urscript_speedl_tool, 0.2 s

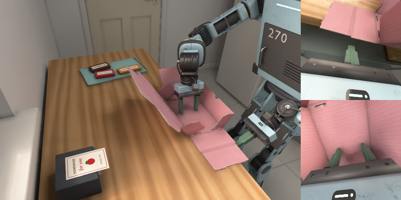R 169 557 681, 7 98 -21, -94 0 -33, 60. L 337 597 528, -78 57 -26, -32 0 95, 0. Base. Camera 1434, 1 60 80, 100 -1 0

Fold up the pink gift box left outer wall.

speedl(in_tool([0.000, 0.000, 0.000, 0.00, 0.00, 0.00]), a=5) # right
rq_move(116) # right
speedl(in_tool([-0.002, -0.001, 0.002, 0.00, 0.00, 0.00]), a=5) # left
rq_move(254) # left
set_base([0.000, 0.000, 0.00])
